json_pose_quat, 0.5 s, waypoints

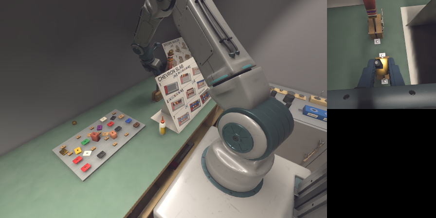R 597 -336 178, -2 -53 -85, -100 2 1, 22. Base. Camera 82 300 562, 46 -63 -62, -80 -60 1
{"arm": {"position": [0.597, -0.336, 0.178], "rotation": [0.201, 0.672, -0.686, 0.192], "gripper": 0.022}, "base": [0.000, 0.000, 0.000]}

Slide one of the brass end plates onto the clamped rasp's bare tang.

{"arm": {"position": [0.597, -0.336, 0.131], "rotation": [0.195, 0.675, -0.685, 0.193], "gripper": 0.012}}
